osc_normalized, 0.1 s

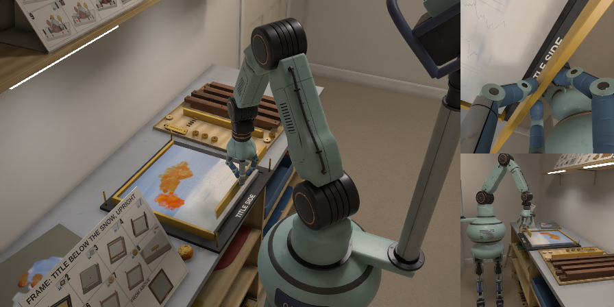R -269 -321 128, 0 0 -100, 3 100 0, 28, tips 0 -7 145, 26 15 145, -26 15 146. Base. Camera 880 148 1110, -74 -33 -59, -41 91 1

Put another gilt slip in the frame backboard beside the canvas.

[0.000, 0.000, 0.000, 0.000, 0.000, 0.000, 0.81, 0.000, 0.000, 0.000, 0.000, 0.000, 0.000, 0.000, 0.000, 0.000, 0.022, 0.000, 0.000]
